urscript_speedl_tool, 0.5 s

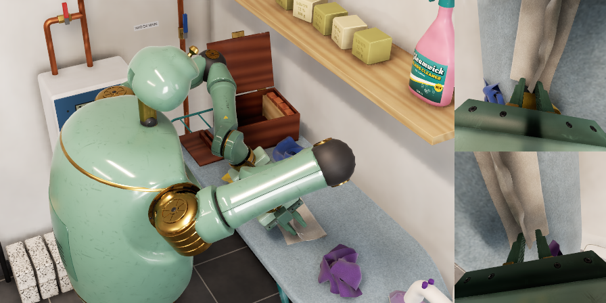R 165 1105 1231, 54 82 19, 78 -57 27, 22. L 104 1107 1391, 54 82 17, -78 57 -26, 22. Base. Camera 2016, -1 58 82, 100 1 0

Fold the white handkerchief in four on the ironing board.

speedl(in_tool([-0.001, -0.001, -0.044, 0.02, -0.01, -0.01]), a=5) # right
rq_move(164) # right
speedl(in_tool([-0.002, 0.004, -0.045, -0.01, 0.01, -0.02]), a=5) # left
rq_move(163) # left
set_base([0.000, 0.000, 0.000])
